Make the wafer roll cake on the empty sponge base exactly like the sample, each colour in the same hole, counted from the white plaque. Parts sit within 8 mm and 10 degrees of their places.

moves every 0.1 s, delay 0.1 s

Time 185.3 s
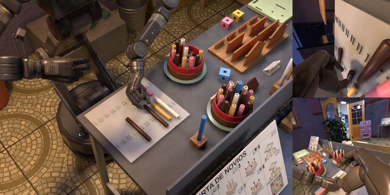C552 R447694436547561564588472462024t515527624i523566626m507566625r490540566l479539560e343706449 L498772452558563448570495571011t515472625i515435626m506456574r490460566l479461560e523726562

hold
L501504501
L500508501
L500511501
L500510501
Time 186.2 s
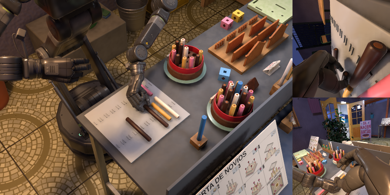C552 R447694436547561564588472462024t515527624i523566626m507566625r490540566l479539560e343706449 L498777452558563448570495571012t515472625i515435626m506456574r490460566l479461560e521728563

Lt500494500i500506500
L500500501
Lt500494500i500506500
Lt500500499i501507500
Lt501495498i501505498l500500499
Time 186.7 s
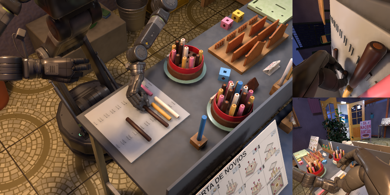C552 R447694436547561564588472462024t515527624i523566626m507566625r490540566l479539560e343706449 L498777452558563448570495571005t514468625i515439626m506456574r490460566l479461560e521728563

Lt502490497i502509497m500500497r500500498l501500498
Lt502487497i502509496r500500497l501500497
Lm500500497
Li501510497m500500497r500500497l501500497
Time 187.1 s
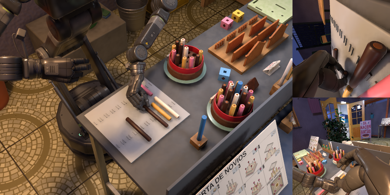C552 R447694436547561564588472462024t515527624i523566626m507566625r490540566l479539560e343706449 L498777452558563448570495571003t515467624i516441626m506456572r490460564l479461558e521728563

Lt502489497m500500497r500500497
Lm500500497l501500498
L500498501m500500497r500500497l500500498
L501491501
L501482502499500501500m500500497r500499497l500500498
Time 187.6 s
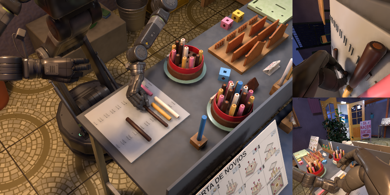C552 R447694436547561564588472462024t515527624i523566626m507566625r490540566l479539560e343706449 L498777452558563448570494571002t515466624i516442625m506456568r491460561l480461555e521728563

L505473505499498504500
L509469509500495508500m500500497r499499498l500499498e515485506
L516463514500491512500e518482512
L520457519500488517500
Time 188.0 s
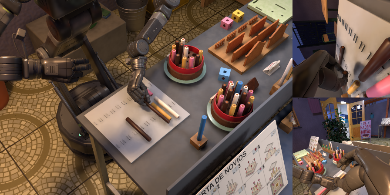C552 R447694436547561564588472462024t515527624i523566626m507566625r490540566l479539560e343706449 L499769454556566449568498573002t516466624i516442626m506456565r491459557l479461552e525725564

L525452523501485521500i502510496m500499499r500498499l500499499
L527451525501484523500
L528450526501483524500l500499500
L529452527500483525500t500489496l500499500
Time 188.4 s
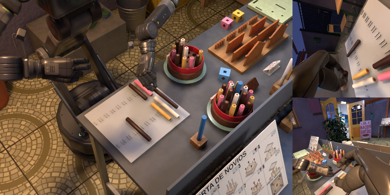C552 R447694436547561564588472462024t515527624i523566626m507566625r490540566l479539560e343705449 L508752462546579459553513584002t516466624i516442625m507455563r490458556l478459551e533717572

L530453527500483526500
L530456527500483525500
L530458527501483526500
L530461528501483525500
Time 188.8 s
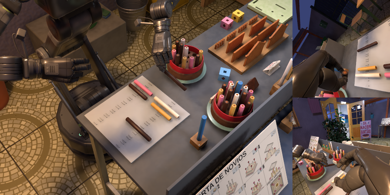C552 R447694436547561564588472462024t515527624i523566626m507566625r490540566l479539560e343705450 L517737471528590467530525592002t516465624i516442625m507455563r490457556l478458551e539710583

L530463528501483526500
L530466528501482525500
L530469528501482525500
L531471529500482525500e503482529
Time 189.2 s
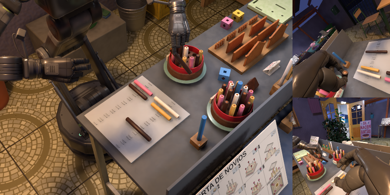C552 R447694436547561564588472462024t515527624i523566626m507566625r490540566l479539560e343705450 L527723481503596471499529596002t516465624i516442625m507455563r490457556l478458551e542703594

L531474529500483526500
L531477529500483526500
L530479529501483526500
L529483528501484524500
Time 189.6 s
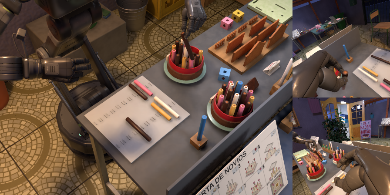C552 R447694436547561564588472462024t515527624i523566626m507566625r490540566l479539560e343706449 L539711493474592469464521591002t515465624i516442625m507455563r490457556l478458551e542697605

L526487525501485521500
L522490522500487518500
L516493517500491514500
L511496511500494510500
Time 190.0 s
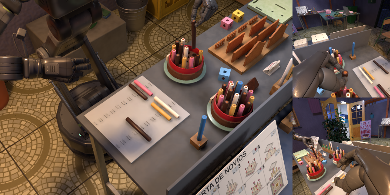C552 R447694436547561564588472462024t515527624i523566626m507566625r490540566l479539560e343706449 L548706501457583464444507583002t515465624i516442625m507455563r490457556l478458551e541693613

L505498505
hold
L500499501
hold
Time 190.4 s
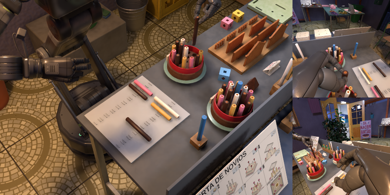C552 R447694436547561564588472462024t515527624i523566626m507566625r490540566l479539560e343706449 L552704505451577460438500578002t515465624i516442625m507455563r490457556l478458551e540693616

hold
hold
hold
L499500500
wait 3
